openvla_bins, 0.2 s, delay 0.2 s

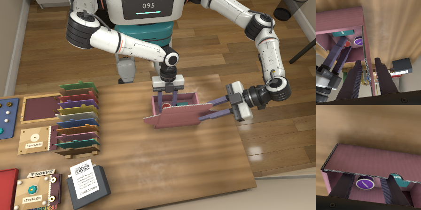R 42 16 840, 0 76 64, 99 -9 10, 50. L 167 33 692, -78 32 54, 12 92 -37, 30. Base. Camera 791, 6 -40 -91

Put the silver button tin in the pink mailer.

128 128 128 128 128 128 121 128 128 128 128 128 128 1 128 128 128
